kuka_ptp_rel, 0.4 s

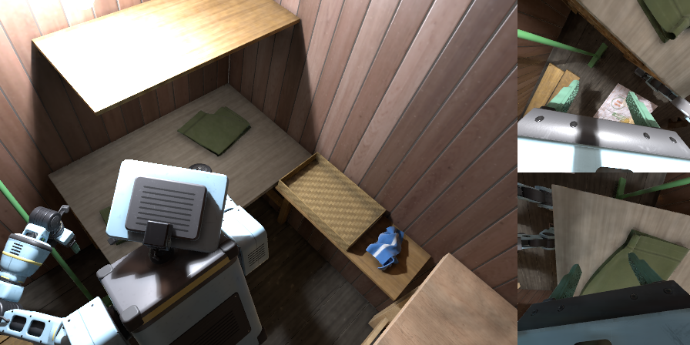R joints 103 14 -79 116 74 -101 -17, 384 6 110, 8 4 -100, 90 43 9, 85. L joints 98 42 -66 103 78 -103 -6, 513 221 111, 0 0 -100, -89 -46 0, 86. Torso joints 387. Base. Camera -294 126 1446, 39 -44 -81, -64 -76 11

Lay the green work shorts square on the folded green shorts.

R: PTP_REL {A1 2.33, A2 0.24, A3 -2.91, A4 -0.59, A5 -1.14, A6 2.70, A7 15.77}
R: GRIP(79.4)
L: PTP_REL {A1 1.40, A2 -3.72, A3 -1.87, A4 -4.29, A5 -0.58, A6 0.71, A7 -16.42}
L: GRIP(79.5)
